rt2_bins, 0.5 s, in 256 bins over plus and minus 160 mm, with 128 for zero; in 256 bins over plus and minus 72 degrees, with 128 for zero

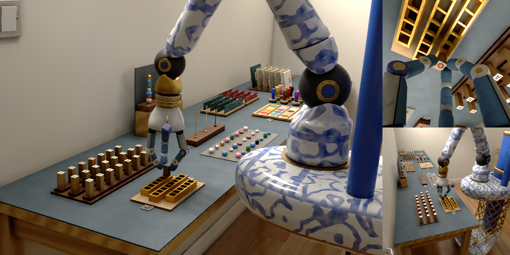R 414 87 54, 4 0 -100, 100 0 4, 13, tips 0 -25 147, 8 5 147, -8 5 147. Base. Camera -155 1070 482, 43 -86 -28, -89 -46 4

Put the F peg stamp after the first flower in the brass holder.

0 129 129 137 128 128 128 226 128 125 128 128 128 128 128 128 128 128 128 128
